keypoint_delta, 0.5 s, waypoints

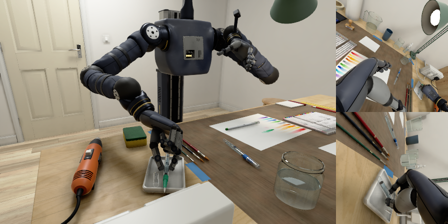R -1 268 411, 1 80 -61, 100 -5 -4, 3, tips 14 33 124, 16 58 126, 6 44 67, -10 42 59, -22 40 54. L 248 34 760, -62 42 -67, -78 -26 56, 96, tips 15 12 123, 21 -106 124, 4 -106 125, -13 -107 122, -28 -104 102. Camera 1043, 0 31 95, 100 0 0

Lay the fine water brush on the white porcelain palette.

R500500500496501500505501500t500497500i499503500m500500500r500500500l500500500 L500500500
